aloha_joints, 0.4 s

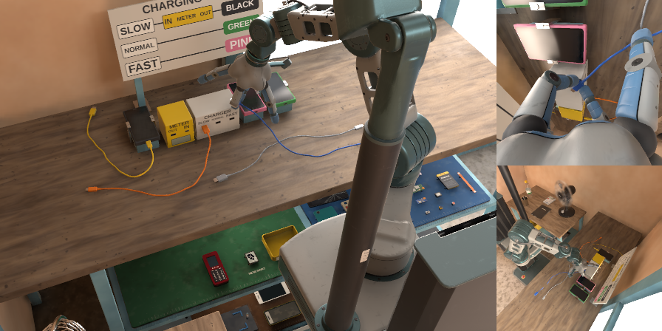R joints 39 -61 20 103 -9 40 -106, 599 106 103, 22 21 -95, -70 71 -1, 9, tips 0 -14 157, 110 0 149, 0 14 157, -110 0 149. Torso joints 581. Base. Camera -489 534 1123, 62 -26 -74, -38 -92 0
[0.678, -1.063, 0.353, 1.791, -0.149, 0.700, -1.853, 0.05, 0.000, -0.014, 0.157, 0.110, 0.000, 0.149, 0.000, 0.014, 0.157, -0.110, 0.000, 0.149, 0.581, 0.000, 0.000, 0.000]

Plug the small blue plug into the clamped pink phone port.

[0.680, -1.065, 0.364, 1.800, -0.147, 0.681, -1.857, 0.00, 0.000, -0.011, 0.156, 0.112, 0.000, 0.148, 0.000, 0.008, 0.155, -0.112, 0.000, 0.148, 0.581, 0.000, 0.000, 0.000]
